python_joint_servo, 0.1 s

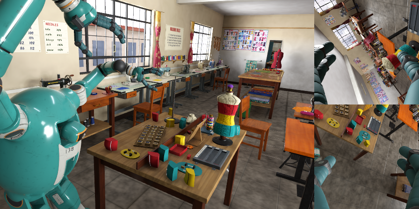R joints 135 79 -56 75 132 -98 46, 388 -196 1479, 35 65 -68, 90 -2 44, 107, tips 0 -63 145, 12 61 147, -12 61 147. L joints 96 109 -53 134 63 -57 37, 488 313 1288, 95 -3 -30, -25 50 -83, 107, tips 0 62 146, 12 -62 147, -12 -62 147. Torso joints 473. Base. Camera 661 -865 1492, -14 95 -27, 99 15 5
right.servo_j([2.357, 1.372, -0.985, 1.309, 2.296, -1.713, 0.808])
right.gripper.move(0.107)
right.move_thumb(0.000, -0.063, 0.145)
right.move_index(0.012, 0.061, 0.147)
right.move_middle(-0.012, 0.061, 0.147)
left.servo_j([1.672, 1.907, -0.929, 2.344, 1.091, -0.997, 0.651])
left.gripper.move(0.107)
left.move_thumb(0.000, 0.062, 0.146)
left.move_index(0.012, -0.062, 0.147)
left.move_middle(-0.012, -0.062, 0.147)
torso.move(0.473)
base.move(0.000, 0.000, 0.000)

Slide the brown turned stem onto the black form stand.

right.servo_j([2.358, 1.370, -0.986, 1.311, 2.295, -1.711, 0.811])
right.gripper.move(0.108)
right.move_thumb(0.000, -0.063, 0.146)
right.move_index(0.012, 0.062, 0.147)
right.move_middle(-0.012, 0.062, 0.147)
left.servo_j([1.669, 1.912, -0.931, 2.343, 1.092, -0.991, 0.650])
left.move_thumb(0.000, 0.063, 0.146)
base.move(0.043, -0.017, 0.073)
